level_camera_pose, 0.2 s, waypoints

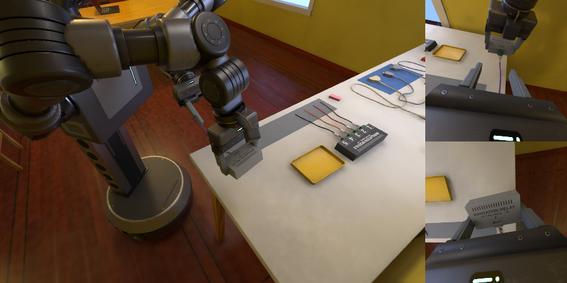R 50 404 324, 18 98 -11, -78 7 -62, 90. L -22 363 451, 53 40 -75, -83 7 -55, 60. Camera 556, -3 72 69, 100 5 0
R512601331518598489422507438090 L494591363553540425417507445060

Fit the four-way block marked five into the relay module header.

R514603330517598494432507427080 L493589368553541426417508445062
